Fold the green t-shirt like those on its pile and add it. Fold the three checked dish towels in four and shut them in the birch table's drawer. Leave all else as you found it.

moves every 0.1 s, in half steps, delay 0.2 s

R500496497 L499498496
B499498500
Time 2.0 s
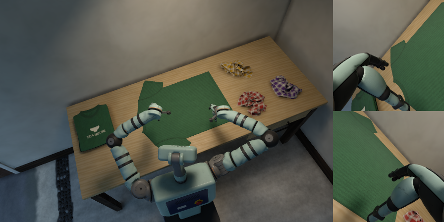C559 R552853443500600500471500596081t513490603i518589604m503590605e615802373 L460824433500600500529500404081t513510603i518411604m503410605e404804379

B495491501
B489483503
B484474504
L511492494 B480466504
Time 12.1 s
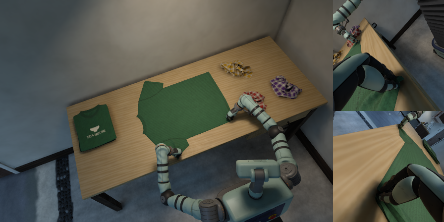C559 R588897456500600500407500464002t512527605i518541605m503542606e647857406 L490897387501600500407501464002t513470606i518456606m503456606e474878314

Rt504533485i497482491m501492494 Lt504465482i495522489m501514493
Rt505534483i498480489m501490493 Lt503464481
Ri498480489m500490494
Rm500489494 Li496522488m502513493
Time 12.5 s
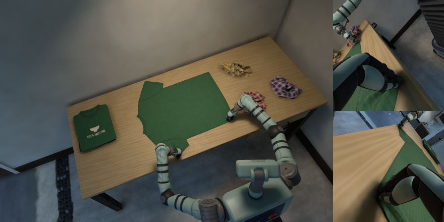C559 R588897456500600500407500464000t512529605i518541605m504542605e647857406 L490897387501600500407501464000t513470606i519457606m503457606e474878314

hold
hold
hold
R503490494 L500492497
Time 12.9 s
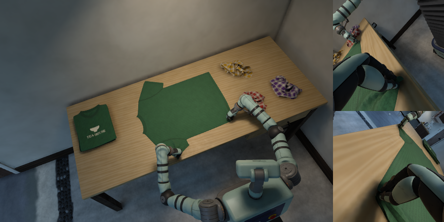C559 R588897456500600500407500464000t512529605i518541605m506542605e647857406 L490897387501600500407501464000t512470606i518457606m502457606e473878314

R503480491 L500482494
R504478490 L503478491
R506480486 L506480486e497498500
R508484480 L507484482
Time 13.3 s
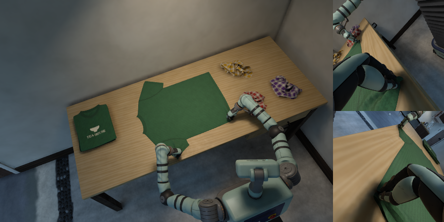C559 R588895456501600500407501464000t512529605i518541605m507542606e649856406 L489895387501600500407501464000t512470606i518457606m502457606e472876313

R510488476 L510488479
R515490470 L511490472
R520492460 L514492463
R521492453 L517494457
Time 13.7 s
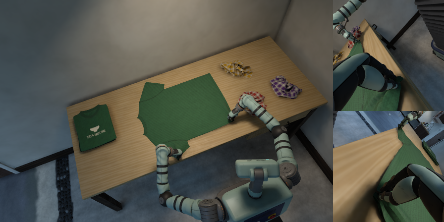C559 R590892452500600500407501464000t512529605i518541605m507542606e656857405 L491892383500600500407500464000t512470606i518457606m502457606e471877310

R521494450 L518496456
R515496467 L511496472
R506498489
hold
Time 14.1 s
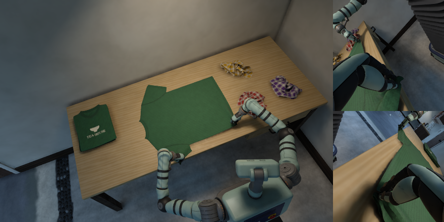C559 R594891442500600501407501465000t512529605i518541605m507542606e665859401 L494891375500600500407500464000t512470606i518457606m502457606e469877303

hold
L500498497
hold
hold
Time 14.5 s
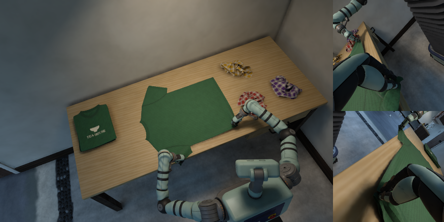C559 R594891442500600500407500464000t512529605i518541605m507542606e665859401 L494892375501600500407501464000t512470606i518457606m502457606e469877303

hold
hold
R508498477 L510498476e504508487
R518498456 L518498453e503512466
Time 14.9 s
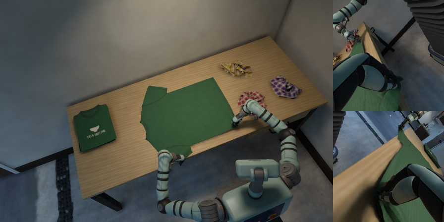C559 R594891441500600500407500464000t512529605i518541605m507542606e665859401 L495892374501600500407501464000t512470606i518457606m502457606e469877302

R522496446 L521496445e500508458
R521496448 L521496445e498506459
R521498450 L518498448e500504458
R519500452 L519500449e503504458
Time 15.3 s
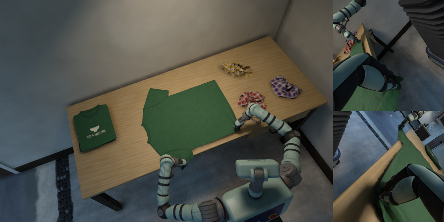C559 R598891432500600501407501464000t512529605i518541605m507542606e674860397 L498891364500600501407500464000t512470606i518457606m502457606e469879293

R518498450 L521500448e503504458
R521498448 L519500446e504504456
R522498449 L519498446e504502456
R518498453 L518498450e505500460
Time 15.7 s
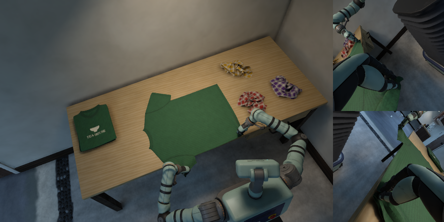C559 R603892421500600501407501464000t512529605i518541605m507542606e683860392 L503892352500600501407500464000t512470606i518457606m502457606e470880282

R511498472 L511498469e505500477
R504498490
hold
hold
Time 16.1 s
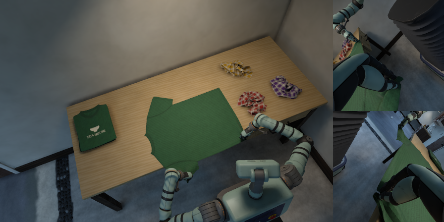C559 R605892414500600501407500464000t512529605i518541605m507542606e687859389 L505892346500600500407501464000t512470606i518457606m502457606e471880276

hold
hold
hold
hold
hold
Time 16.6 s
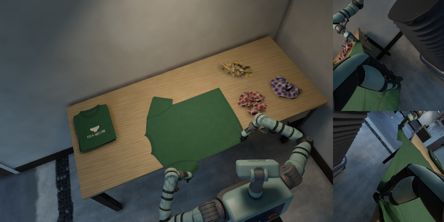C559 R605892415500600500407500464000t512529605i518541605m507542606e687859389 L505892346501600500407501464000t512470606i518457606m502457606e471880276

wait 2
R499486504 L496470513
R496476510 L490442527
R494474514 L486434534
R494474514 L486436537e472456551
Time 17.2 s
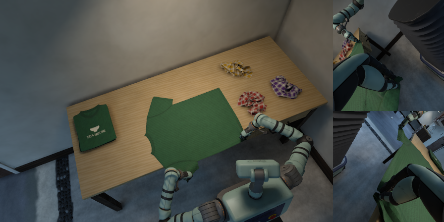C559 R605890415500600500407500464000t512529605i518541605m507542606e686858390 L504888348500600500407500464000t512470606i518457606m502457606e467875281

R494476514 L486440537e478460554
R496478516 L485442538e482460552
R494478517 L483446543
R494480517 L485450544
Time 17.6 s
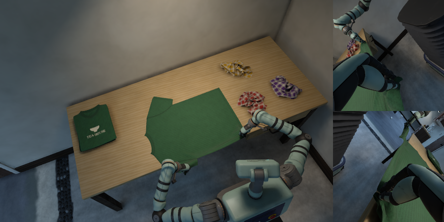C559 R603886419500600500407500464000t512529605i518541605m507543606e684855393 L501875357501600500407500464000t512470606i518457606m502457606e461865291

R493482518 L483454545
R492482520 L481456548
R492484520 L479456552
R493484521 L478456557e508472564
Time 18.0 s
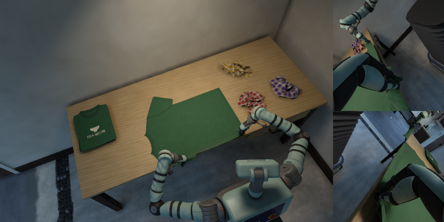C559 R602882424500600500407500464000t512529605i518541605m507543606e681854396 L497864367501600499407501464000t512470606i518457606m502457606e459856302

R493484524 L479458558501500501500
R490486524 L478464560
R492488523 L478470560
R492490523 L478478560
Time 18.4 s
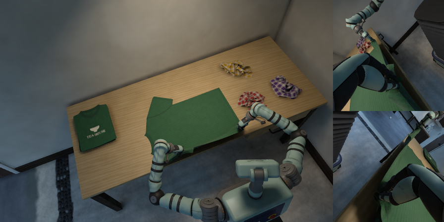C559 R600879429500600500407500464000t512529605i518541605m507542606e676852398 L492856380501600499406500465000t512470606i518457606m502457606e461849315

R490494524 L478488560
R490498524 L479498558
R492500523 L479510558
R492502523 L479518558e537502559
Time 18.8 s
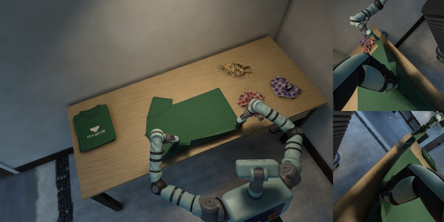C559 R597878435500600500407500464000t512529605i518541605m507542606e672852401 L486852395501600499406500465000t512470606i518457606m502457606e466844327

R492506526 L479524558
R490508527 L479532558
R490510524 L478542557
R490510521 L479546552
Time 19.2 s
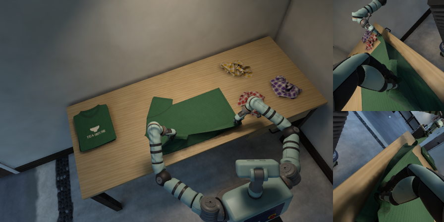C559 R595880441500600500407500464000t512529605i518541605m507542606e666852403 L481857407501600499406501465000t512470606i518457606m502457606e473843339

R496506513 L490530530
L499510507
hold
hold
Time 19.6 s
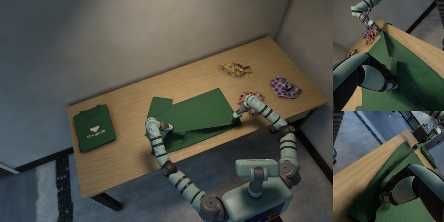C559 R593882445500600500407500464000t512529605i518541605m507542606e663853404 L478864417501600499406500465000t512470606i518457606m502457606e480841346

hold
L503498497
R500498500
hold
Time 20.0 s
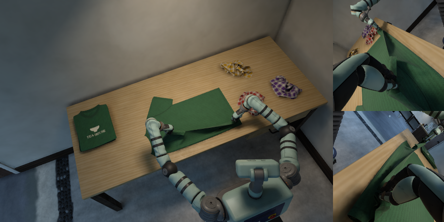C559 R594882445500600500407500464000t512529605i518541605m507542606e663853404 L478864417500600500407500465000t512470606i518457606m502457606e480841346

hold
hold
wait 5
R501498496 L501496493 B501500500
R501498493 L503496491 B502500500
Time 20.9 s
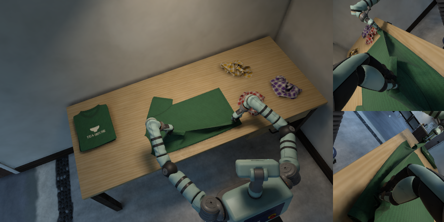C559 R593882445500600500407500464000t512529605i518541605m507542606e663853404 L478865417500600500407500464000t512470606i518457606m502457606e480841346

R503498491 L504498490 B504500500
R504496490 L504498487 B505500500
R506496489 L504496487 B505500500
R506496486 L506496483 B506500500
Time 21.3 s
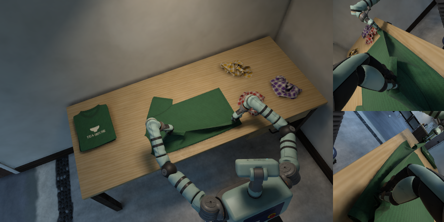C559 R593882445500600500407500464000t512529605i518541605m507542606e664853405 L478865416500600500407500464000t512470606i518457606m502457606e478843346

R506496483 L507496482 B507500499
R506498483 L507498482 B508500499
R507498482 L507498479 B509500500
R507496479 L508496477 B511500500
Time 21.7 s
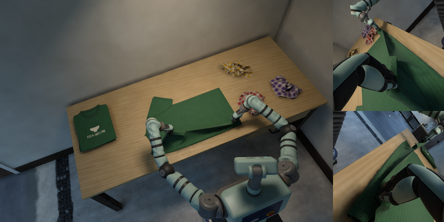C559 R594882445500600500406500465000t512529605i518541605m507542606e666853406 L478865416500600500406500465000t512470606i518457606m502457606e474846345

R507498476 L508496477 B511500500
R510498476 L507498476 B512500500
R510496473 L510496473 B513500499
R510496473 L510498470 B513500499
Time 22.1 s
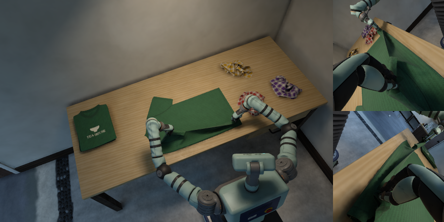C559 R593882445500600500406500465000t512529605i518541605m507542606e668854409 L478864416500600500407500465000t512470606i518457606m502457606e469849345

R510498473 L511498472 B513500500
R510498470 L510496470 B514500500
R511496472 L511498469 B515500499
R510496470 L511498469 B516500499
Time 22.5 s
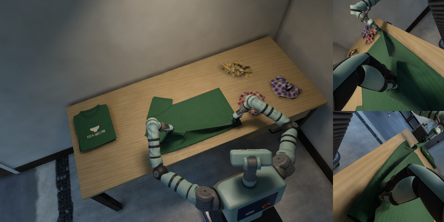C559 R594882444500600501406501465000t512529605i518541605m507542606e671854412 L478864416500600500406500465000t512470606i518457606m502457606e464851345

R511498469 L511496469e493516479 B516500500
R511498469 L510496467 B516500500
R512496467499498501500 L511498466 B516500500
R514496466 L512496465500498500500 B517500499
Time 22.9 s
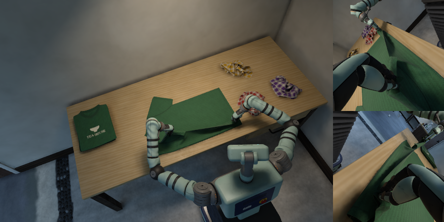C559 R593882445500600500406500465000t512529605i518541605m507542606e673854416 L478865416500600500406500465000t512470606i518457606m502457606e458854346

R511498466 L512498465 B517500499
R511498466 L512498467 B517500499
R512498467 L511496466 B517500500
R512496467 L512496465 B517500500
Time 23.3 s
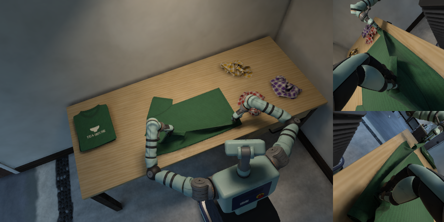C559 R594882444500600500407500464000t512529605i518541605m507542606e676853419 L478865416500600500407500464000t512470606i518457606m502457606e453855347

R511498466 L511498466 B517500500
R512498467 L511498466 B517500499
R511498469 L511498469 B516500499
R511496469 L511498469e498510482 B516500500
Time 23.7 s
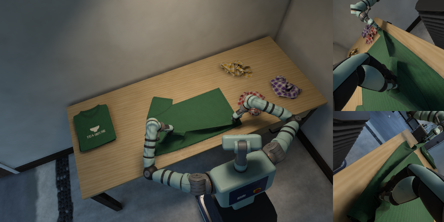C559 R593882445500600500407500464000t512529605i518541605m507542606e678852423 L478864416500600500407500464000t512470606i518457606m502457606e448856347

R511496469 L511496466 B516500500
R513498470 L511496469 B515500499
R511498472 L511498472 B515500499
R511496472 L510498470 B514499500
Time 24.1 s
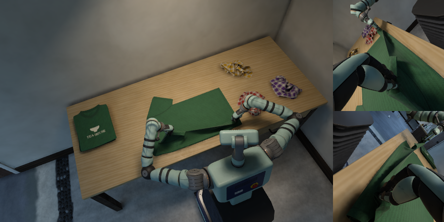C559 R594882445500600500406500465000t512529605i518541605m507542606e680850425 L478865416500600500407500464000t512470606i518457606m502457606e445857349

R510498473 L508496472 B514499500
R510498473 L510496473 B513500500
R510496476 L510496476 B512500499
R507498476e506504491 L507498476 B511500499
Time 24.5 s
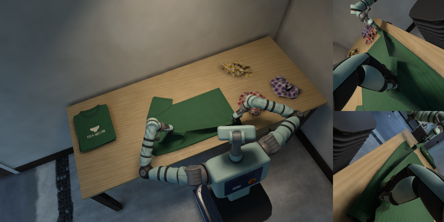C559 R594882445500600500406500465000t512529605i518541605m507542606e681848428 L478864416500600500407500464000t512470606i518457606m502457606e442857349

R508496477 L508498477 B511500500
R508498480 L508498480 B510500500
R507498482 L507498482 B509500500
R506498483500498500500 L507496482 B508500500
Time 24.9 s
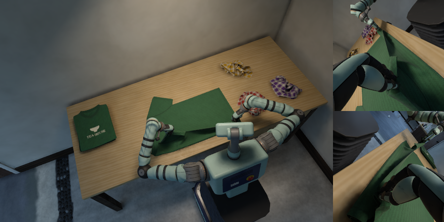C559 R594882445500600500406500465000t512529605i518541605m507542606e682847430 L478865416500600500407500465000t512470606i518457606m502457606e440857350

R506496486 L506496483 B507500500
R506496486 L503496486e501508496 B506500500
R506498489 L503496489 B505500500
R504498493 L504498490 B504500499
